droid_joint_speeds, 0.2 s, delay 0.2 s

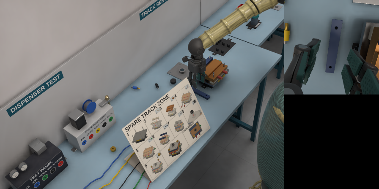R joints 116 30 56 110 -74 -65 -109, 679 -52 95, 0 0 -100, -1 -100 0, 50. Torso joints 644. Base. Camera -333 953 1440, 60 -38 -70, -62 -78 -11

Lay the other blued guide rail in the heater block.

[-0.02, -0.02, -0.01, -0.01, -0.01, 0.00, -0.07, 0.55, 0.000, 0.000, 0.000, 0.00]
